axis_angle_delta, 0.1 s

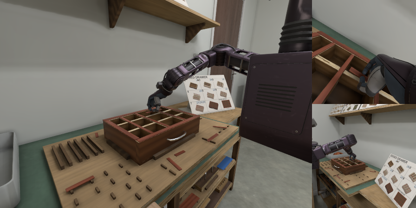R 497 123 114, -2 21 -98, 99 12 0, 3, tips 15 27 91, 15 47 92, 5 38 53, -9 36 47, -18 35 43. Base. Camera -71 466 322, 82 -52 -25, -54 -84 0

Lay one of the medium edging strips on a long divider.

position: -0.4 1.0 -0.7; rotation: 0.06 0.05 1.00 3.4; gripper: 0.1; thumb: 0.1 0.7 -0.3; index: 0.1 -0.6 -0.3; middle: 0.0 0.0 0.0; ring: 0.0 0.0 0.0; little: 0.0 0.0 0.0
base: 0.0 0.0 0.0
